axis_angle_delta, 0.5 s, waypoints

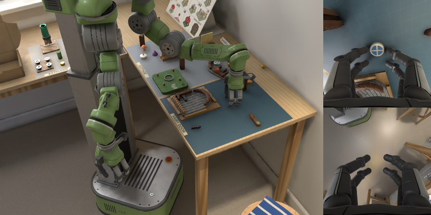R 209 -478 888, 0 0 -100, 97 -24 0, 29, tips 18 -22 146, 18 23 147, -18 23 146, -18 -23 146. L 479 153 776, -5 -2 -100, 45 -89 0, 41, tips 18 29 146, 18 -29 146, -18 -28 146, -18 29 147. Base. Camera 726 -1140 1915, -32 67 -67, 93 37 -7

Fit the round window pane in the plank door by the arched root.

right position: 0.0 0.0 0.0; gripper: 2.9; thumb: 0.0 0.0 0.0; index: 0.0 0.0 0.0; middle: 0.0 -0.1 0.0; ring: 0.0 0.0 0.0
left position: -0.1 0.0 -0.3; rotation: -0.46 -0.87 -0.18 0.1; gripper: 3.3; thumb: 0.0 -0.4 0.0; index: 0.0 0.4 0.0; middle: 0.0 0.4 0.0; ring: 0.0 -0.5 0.0
base: 0.0 0.0 0.0
